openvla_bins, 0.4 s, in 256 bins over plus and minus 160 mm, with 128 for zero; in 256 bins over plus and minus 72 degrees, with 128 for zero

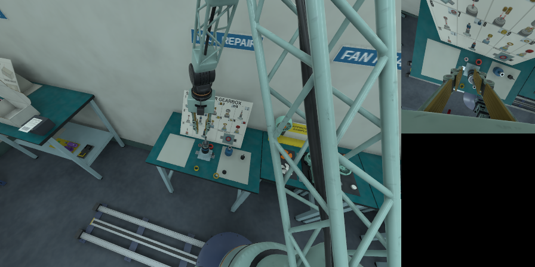R 5 -22 865, 0 62 78, 100 7 -6, 38. Camera 864, 0 -61 -79

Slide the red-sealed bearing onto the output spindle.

122 154 182 128 125 124 55
